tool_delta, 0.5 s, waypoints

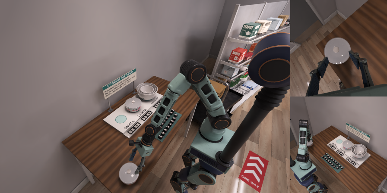R -59 837 394, -37 89 -25, -46 6 89, 79. Base. Camera 944, 0 62 78, 100 -1 0

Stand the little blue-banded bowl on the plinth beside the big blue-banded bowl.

R521493496490483521485
